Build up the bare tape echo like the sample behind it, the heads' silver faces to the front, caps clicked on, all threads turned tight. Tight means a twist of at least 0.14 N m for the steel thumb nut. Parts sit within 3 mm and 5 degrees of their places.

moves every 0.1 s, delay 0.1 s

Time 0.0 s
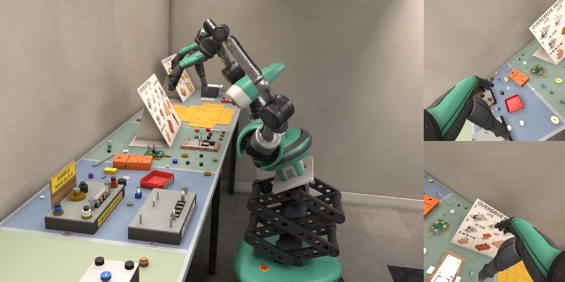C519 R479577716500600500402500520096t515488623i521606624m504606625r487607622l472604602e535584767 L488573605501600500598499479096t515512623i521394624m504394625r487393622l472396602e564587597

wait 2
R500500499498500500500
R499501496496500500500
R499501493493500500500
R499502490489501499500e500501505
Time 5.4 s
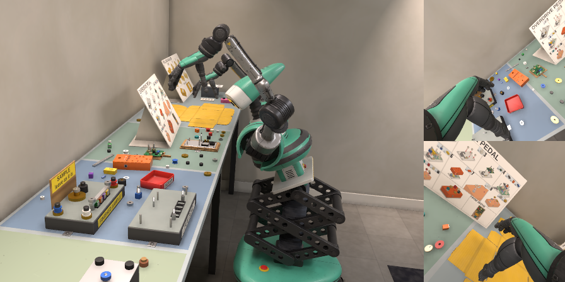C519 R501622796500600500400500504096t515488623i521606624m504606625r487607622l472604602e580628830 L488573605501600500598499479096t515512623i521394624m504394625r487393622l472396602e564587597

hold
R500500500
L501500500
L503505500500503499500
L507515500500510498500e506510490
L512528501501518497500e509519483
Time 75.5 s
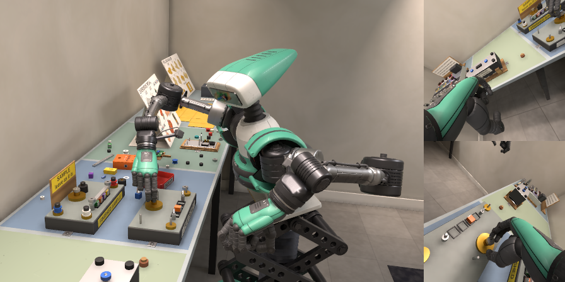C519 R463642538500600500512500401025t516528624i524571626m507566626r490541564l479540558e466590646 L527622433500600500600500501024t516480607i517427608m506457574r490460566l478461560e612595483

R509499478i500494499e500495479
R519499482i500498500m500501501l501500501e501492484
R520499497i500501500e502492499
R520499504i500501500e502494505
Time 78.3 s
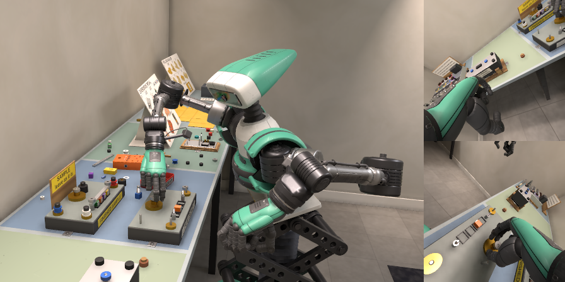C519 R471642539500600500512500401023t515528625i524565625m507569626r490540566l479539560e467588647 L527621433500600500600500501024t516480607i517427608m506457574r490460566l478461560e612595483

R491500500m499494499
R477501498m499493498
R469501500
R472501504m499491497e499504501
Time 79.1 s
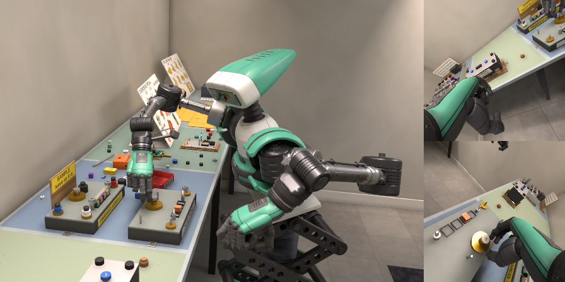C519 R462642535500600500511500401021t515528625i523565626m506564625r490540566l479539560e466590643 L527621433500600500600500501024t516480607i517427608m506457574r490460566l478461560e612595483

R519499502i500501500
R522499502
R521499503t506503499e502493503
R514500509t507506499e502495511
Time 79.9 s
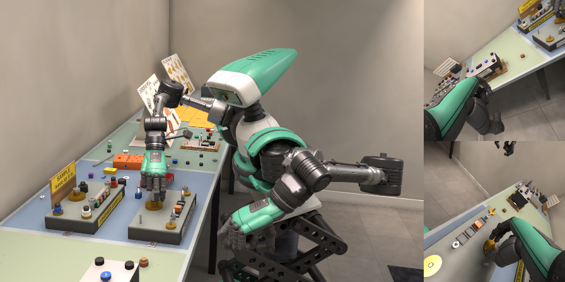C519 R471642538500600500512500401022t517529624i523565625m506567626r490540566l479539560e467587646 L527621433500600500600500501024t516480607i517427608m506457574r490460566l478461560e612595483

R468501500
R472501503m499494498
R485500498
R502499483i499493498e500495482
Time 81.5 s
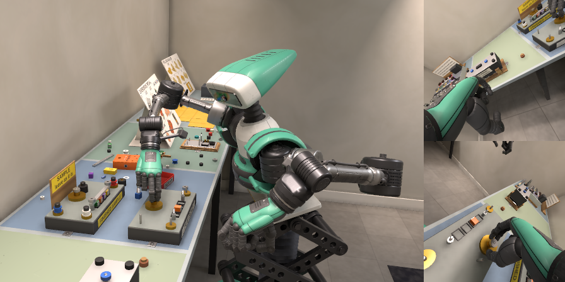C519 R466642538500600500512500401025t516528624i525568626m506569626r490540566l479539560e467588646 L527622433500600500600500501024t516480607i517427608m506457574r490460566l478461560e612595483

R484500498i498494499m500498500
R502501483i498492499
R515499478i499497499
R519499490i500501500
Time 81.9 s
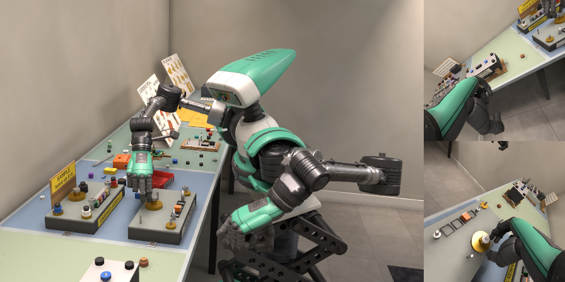C519 R462642535500600500511500401021t515528624i523564625m506565625r490540566l479539560e466590643 L527621433500600500600500501024t516480607i517427608m506457574r490460566l478461560e612595483

R520500503i500501500e502492503
R522500503t503502500e503490503
R520500503t506504500
R513498509t506506499
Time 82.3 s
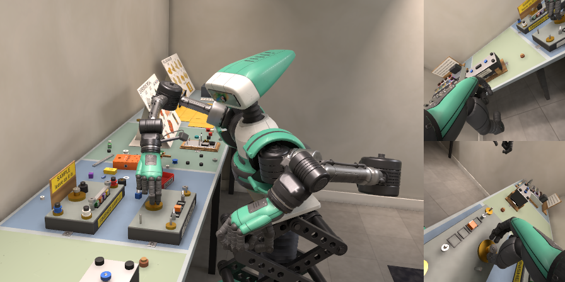C519 R469642534500600501511501401027t512523625i523565625m506565625r490540566l479539560e466588642 L527621433500600500600500501024t516480607i517427608m506457574r490460566l478461560e612596483

R504501515t503507499
R496500514t500501500
R486499507
R476500500t498498500
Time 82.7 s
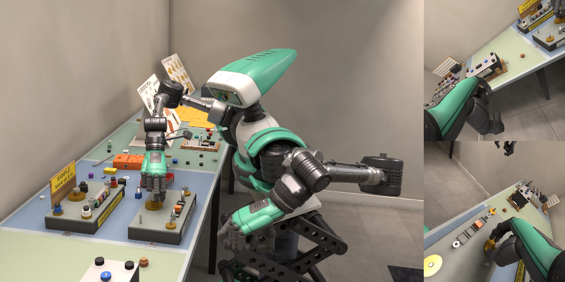C519 R471642539500600500512500401022t516530624i523565625m506567626r490540566l479539560e467587646 L527621433500600500600500501024t516480607i517427608m506457574r490460566l478461560e612595483

R469500499t499499500
R472501503m499494498
R480501506m500498499e499503503
R491500505i499493499e500500503
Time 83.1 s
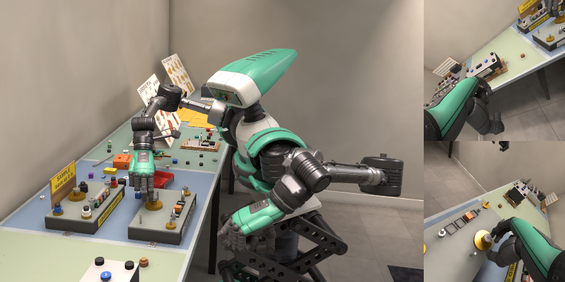C519 R461642539500600500511500401024t515528624i524569626m506565625r490540566l479539560e466591646 L527622433500600500600500501024t516480607i517427608m506457574r490460566l478461560e612595483

R498499502i500498500m500501500e500499500
Re501497500
hold
hold
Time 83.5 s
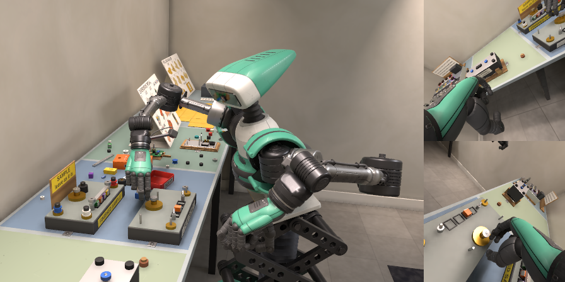C519 R460642540500600500511500401022t515528624i523565626m506566625r490540566l479539560e466590647 L527621433500600500600500501024t516480607i517427608m506457574r490460566l478461560e612595483

R507501486
R514500474
R520500481
R520499498
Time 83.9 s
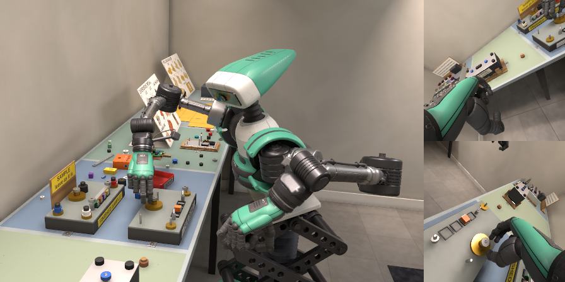C519 R463642533500600500512500401022t515528624i524565626m506566625r490540566l479539560e466590642 L527621433500600500600500501024t516480607i517427608m506457574r490460566l478461560e612595483

R521499505e503490506
R522499502t505502500
R517499505t507505500
R509500512t505507499
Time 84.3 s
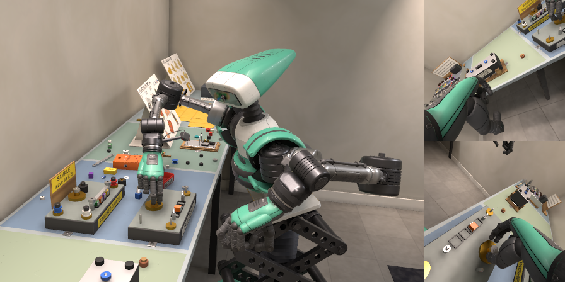C519 R471642534500600500511500401025t514525625i524565626m506566625r490540566l479539560e467587642 L527621433500600500600500501024t516480607i517427608m506457574r490460566l478461560e612595483

R499500515t501502500
R492500511t499500500
R481500504
R471500499
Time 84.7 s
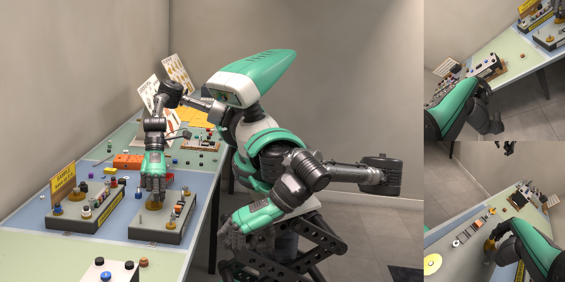C519 R470642539500600500512500401023t516529625i524565626m506569626r490540566l479539560e467587646 L527621433500600500600500501024t516480607i517427608m506457574r490460566l478461560e612595483

R469501501m500494499
R476500502m500494499e499504500
R493500492m500499500e500497489
R510499479i499494498
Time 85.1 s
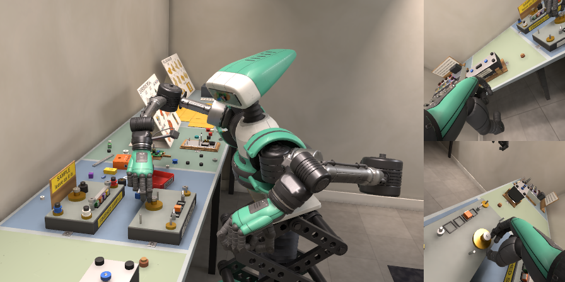C519 R460642539500600500511500401022t515529625i524567626m506564625r490540566l479539560e466591646 L527621433500600500600500501024t516480607i517427608m506457574r490460566l478461560e612595483

R519500483i500499499
R520500497
R520500503i500502501
R522499502
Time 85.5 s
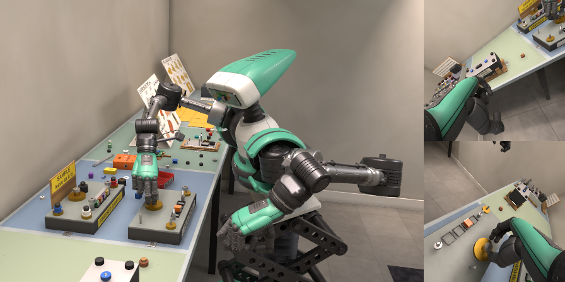C519 R466643534500600501511501401024t510526625i524564625m506565625r490540566l479539560e466588641 L527622433500600500600500501024t516480607i517427608m506457574r490460566l478461560e612595483

R518499505t506505499
R509499512t506507499
R499500515t502503500e502497516
R492500511t499500500
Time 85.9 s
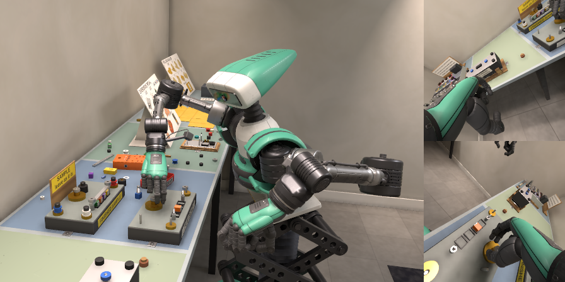C519 R472642537500600500511500401022t516529624i523566626m506565625r490540566l479539560e467587644 L527622433500600500600500501024t516480607i517427608m506457574r490460566l478461560e612595483

R481500504
R471501499
R469501501m499494499
R476500502m500495498
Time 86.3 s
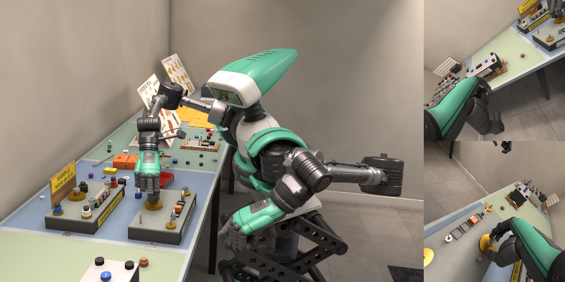C519 R465642538500600500512500401025t515529624i524570627m506567626r490540566l479539560e466589646 L527622433500600500600500501024t516480607i517427608m506457574r490460566l478461560e612595483

R493500492i499493498m500499499
R509499478i500494498m500501500e500495479
R519500482i500498499e501493485
R519500498i500501500e502492499
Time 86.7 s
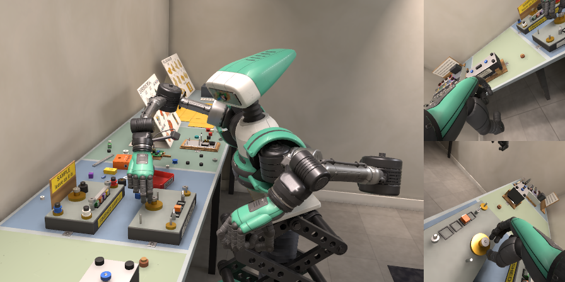C519 R463642534500600500512500401021t515529624i524564625m506565625r490540566l479539560e466590642 L527621433500600500600500501024t516480607i517427608m506457574r490460566l478461560e612595483

R516498510t501500500
R513500511t505501500i500501501
R505500507t506503500
R496500502
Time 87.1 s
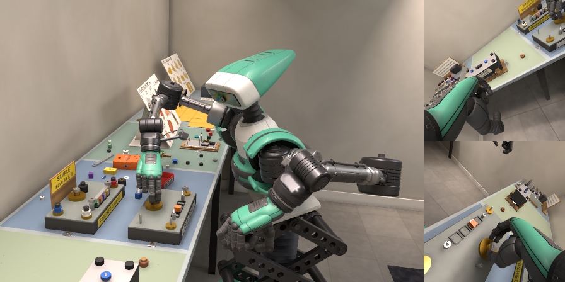C519 R468643536500600500511500401023t515527624i524565625m506566625r490540566l479539560e466587643 L527621433500600500600500501024t516480607i517427608m506457574r490460566l478461560e612596483

R494500500t500501500
R496500500t499500500
hold
hold
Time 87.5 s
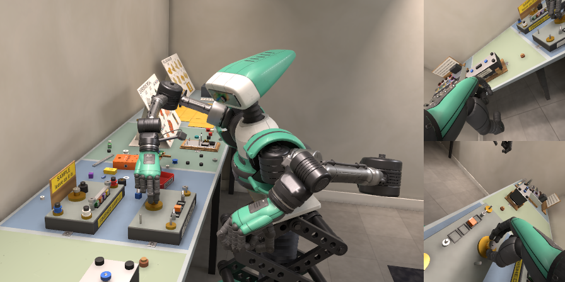C519 R467643536500600500511500401022t515529624i523565626m506566625r490540566l479539560e466588644 L527621433500600500600500501024t516480607i517427608m506457574r490460566l478461560e612596483

hold
Rt500505500i500494500m500495500
hold
Ri500494500m500495500
Rt500499500i500499499m500495500
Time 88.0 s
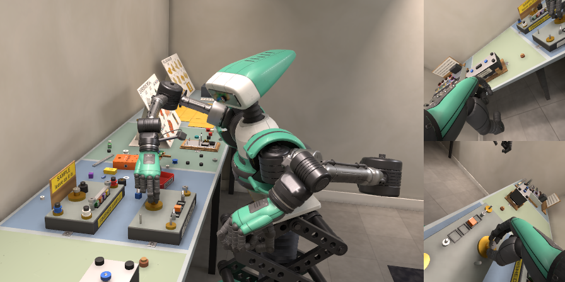C519 R467643536500600500511500401016t515531625i524562626m506562625r490540566l479539560e466588644 L527621433500600500600500501024t516480607i517427608m506457574r490460566l478461560e612596483

Rt500502500i500496499m500499500
Rt501512497i499492498m500496498r500501498l500500499
Rt502521493i498488497m500492496r500500497l500500497
Ri498489496
R500500500500508500500t502520493i498488496m500491496r500500497
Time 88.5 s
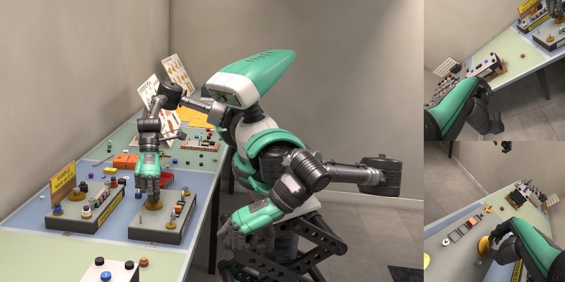C519 R467643536500600500511500401013t515532624i524561626m506560625r490540564l479539558e466588644 L527621433500600500600500501024t516480607i517427608m506457574r490460566l478461560e612596483

R500499500500522500500t502519494r500500497l501501497
R501499500500534500500t503519494e516459498
R501499500499539501500m499491496r500500497
R501498500500541501500t506519494r500500497l500500498
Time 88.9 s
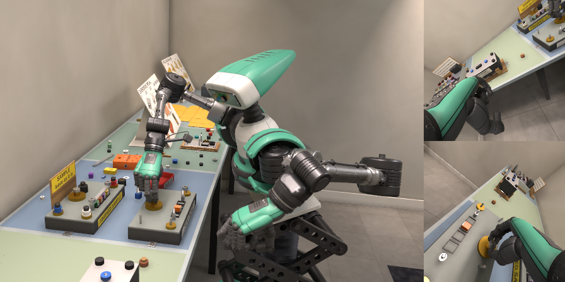C519 R467643536500600500480500402012t512532624i525559626m507560625r491540561l479540555e469580644 L527621433500600500600500501024t516480607i517427608m506457574r490460566l478461560e612596483

R500498499500541500500t508521493m498489495l500500498
R500499499500541499500t511523492i497489496m499487494r499501497l500500498e515478476
R501498499499541500500t512526490i496487495l500501498e510488474
R501498499500533500500t513527489
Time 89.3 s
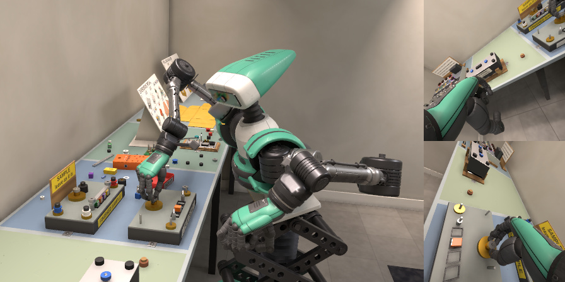C519 R467643537500600500431500427010t509533624i525559626m506558624r490540558l479540553e477566637 L527621433500600500600500501024t516480607i517427608m506457574r490460566l478461560e612595483

R500498499500519500500i496486495m499489495r500501499l500501499
Ri497487495r500502499
hold
Rt513527489m499487494
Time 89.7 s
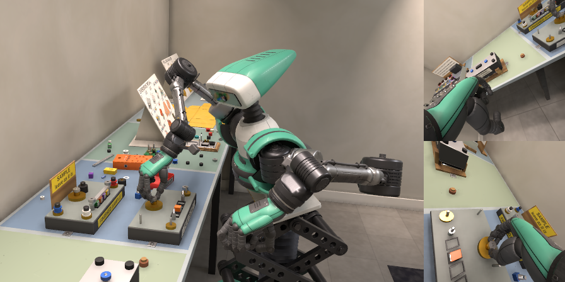C519 R467643536500600500416500445011t511533624i525558626m506560625r490542556l478541551e478565631 L527621433500600500600500501024t516480607i517427608m506457574r490460566l478461560e612595483

Rt510520493i497490496m499490496
Rt503507498i499497499m500497499
Rt500499500i500501500m501501500r500499500
Rt500499500i500502500m501502500
Rt500499500i500503500m500502500
R500499500500500500500t501499500i500503500m500503500
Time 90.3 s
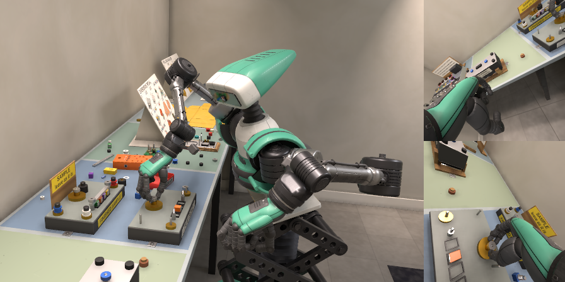C519 R467643536500600500416500445015t510530624i526560626m506561625r490542556l478541551e478565631 L527621433500600500600500501024t516480607i517427608m506457574r490460566l478461560e612595483

Rt501496500i500507500m500506500r500500501l500499501
R501500500t503495500i499507500r500498503l501498503
Rt504496500r500499506l500498505
Rt503499500i498502500
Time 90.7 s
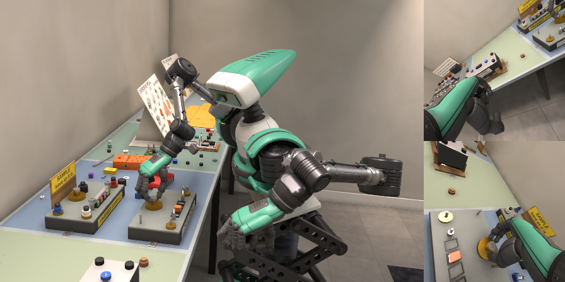C519 R467643536500600500416500445026t512526624i525566626m506567625r490540558l479540553e478565631 L527621433500600500600500501024t516480607i517427608m506457574r490460566l478461560e612595483

R500500500500497500500r500500503
R500500500500479500500r500500502l501500502
R500500501500460500500r500500502e484519530
R500500502500451500500r500500502l501500502
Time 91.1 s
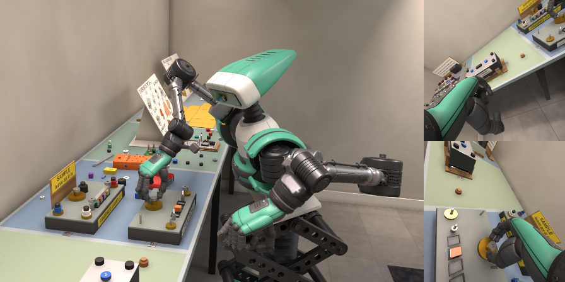C519 R467643536500600500427500432027t514526624i524568626m506567625r490540563l479539557e477566633 L527622433500600500600500501024t516480607i517427608m506457574r490460566l478461560e612595483

R499499501500451500500r500500502l500500502
R500500500500453499500r500500502e478546521
R500500500499454499500e476563512
R499501501499461499500
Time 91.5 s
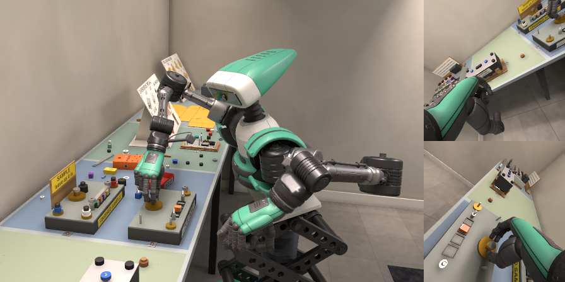C519 R467642536500600501484501401027t514526624i524567626m506567625r490540565l479539559e470579643 L527621433500600500600500501024t516480607i517427608m506457574r490460566l478461560e612595483

R499502501499477500500
R500499500e498510499
Re499505499
R501500501501500500500
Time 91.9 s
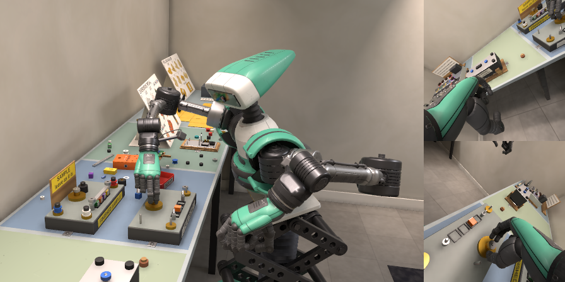C519 R467643536500600500512500401027t514526624i524567626m506567625r490540566l479539559e465594645 L527621433500600500600500501024t516480607i517427608m506457574r490460566l478461560e612596483

hold
hold
hold
hold
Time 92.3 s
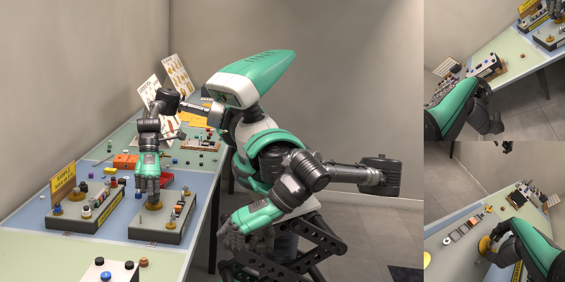C519 R467643537500600500512500401027t514526624i524567626m506567625r490540566l479539559e465594644 L527621433500600500600500501024t516480607i517427608m506457574r490460566l478461560e612596483

hold
Rt501502500i500497500m500498500
Rt501505500i500494500m500495500
Rt500505500
Rt500505500i500494500m500495500
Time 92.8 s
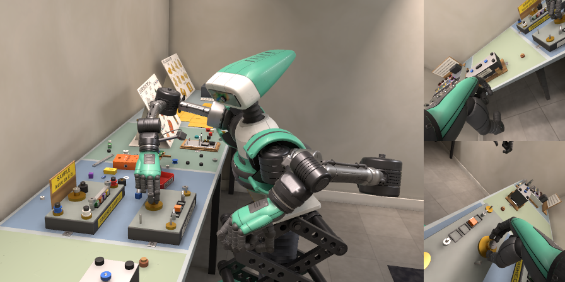C519 R467643537500600500512500401023t515527624i524565626m506566625r490540566l479539559e465594644 L527621433500600500600500501024t516480607i517427608m506457574r490460566l478461560e612596483

Rt500504500i500494500m500495500
Rt500505500i500498500m500500499
Rt501507498i499496498m500496498
Rt502517494i498492496m500492496r500500497l500500498
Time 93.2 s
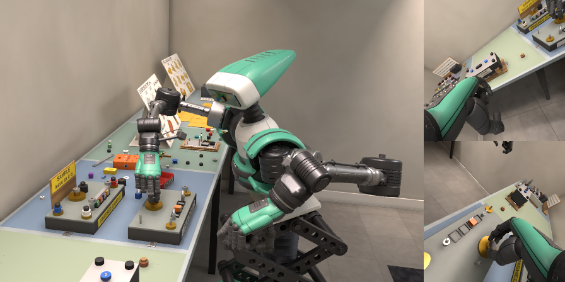C519 R467643536500600500512500401015t515531625i524561626m506563626r490540566l479539559e465594644 L527621433500600500600500501024t516480607i517427608m506457574r490460566l478461560e612596483

R500500500500501500500t503525490i498487495m499487495l501500497
R500499499500512500500r500500497
R500498499500527500500i498486496m499488495r500500497l501501497
R500498499499538500500r500500497
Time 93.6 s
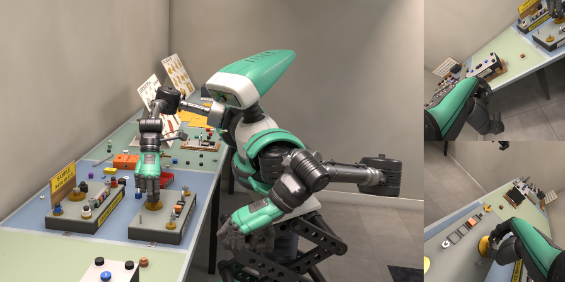C519 R467643537500600501502501400011t515533624i525559625m506560625r490540563l479539557e465593645 L527621433500600500600500501024t516480607i517427608m506457574r490460566l478461560e612596483

R500498499499541501500t504524490l500500498e512463493
R499498499500541501500i496489495r500500497l500500498
R499498499500541500500t510524491l500500498
R498498500500542500500e511477475
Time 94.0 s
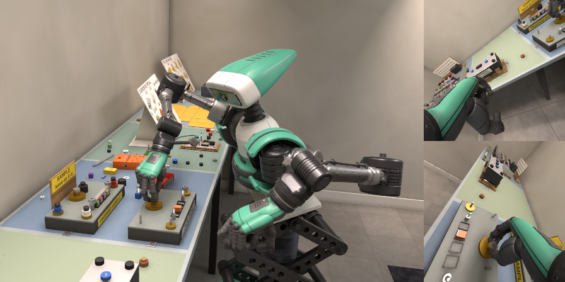C519 R468643536500600500450500413010t508534623i524557625m506561625r490540559l479540554e469580643 L527621433500600500600500501024t516480607i517427608m506457574r490460566l478461560e612595483

R497497500500541500500t514524491m500487494r500501498l500501498
R500498500500529501500t515525491
Rt515525490i498487495m500493497
Rt517525490r499501499l500501499
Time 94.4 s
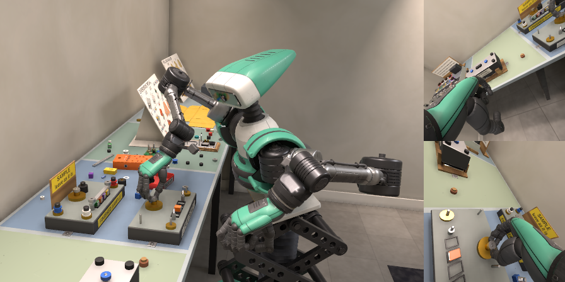C519 R467643536500600500417499444010t507534623i524559625m506557624r491541557l478541552e472574634 L527621433500600500600500501024t516480607i517427608m506457574r490460566l478461560e612595483

hold
Rt518524490i496486494r499501499
Rt511515496i497491497m500496498r500501500
R501497499500501499500t502502500i499498500m500499500r501500500
Rt500499500i501500500m500501500
R501497499t500499500i500501500m500501500
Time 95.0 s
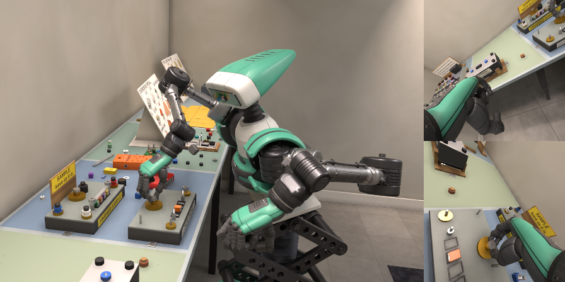C519 R467643537499600500416499445010t507534623i525560626m506558624r490542556l478542551e473573633 L527621433500600500600500501024t516480607i517427608m506457574r490460566l478461560e612595483

Rt501499499i500502499m500502499
R501499500t501498500i500503500m500503500
R500497502t504493500i500507500m500508500r499499502l500499501
R499491505t507489501i499510500m500513501r499499503l500499503
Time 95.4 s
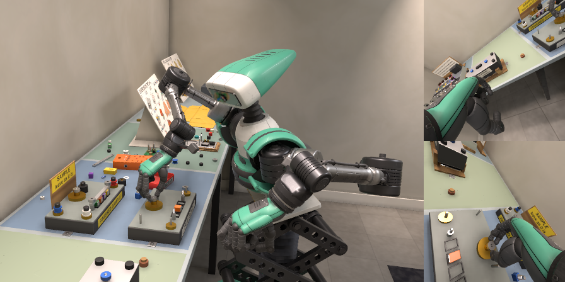C519 R467642536500600499416500445016t506531623i525562625m506561624r491542556l478542551e473573633 L527621433500600500600500501024t516480607i517427608m506457574r490460566l478461560e612595483

R496486511t507491501m500509501r499499507l501497504e503493513
R493486521501501500500t505496501l501498506e503493522
R489489531501502500500l500500504e503495531
R485494542500504500500r500501503l500500503e502501542
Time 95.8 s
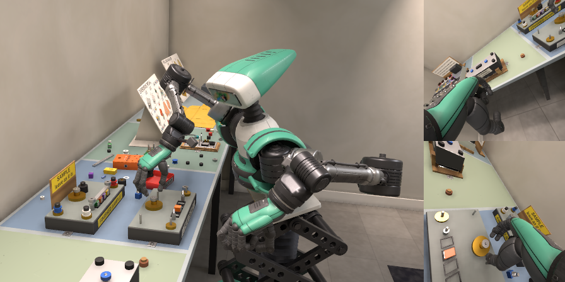C519 R465638540500600500416500446036t514521624i524571625m506572625r490540562l479539555e474571638 L527621433500600500600500501024t516480607i517427608m506457574r490460566l478461560e612595483

R480496551500504500500r500500502l500500502e505503552
R477498559500505500500r500500502e508508559
R476499564500506500500l501500501e513512563
R475500568501507500500e519515564
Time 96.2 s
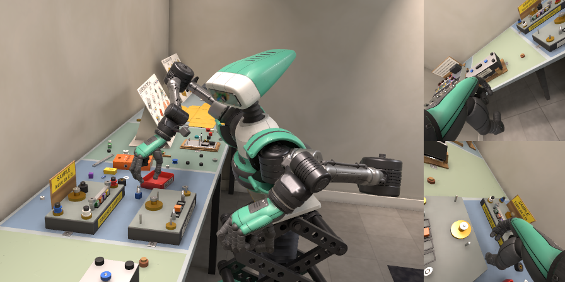C519 R458636560500600499413500450035t514521625i524572625m506572625r490540565l478539559e476572657 L527621433500600500600500501024t516480607i517427608m506457574r490460566l478461560e612595483

R475500569501507499500e524520562
R475500569501507499500e529524560
R474501569501508500500e532528555
R474501569501508500500e535529549
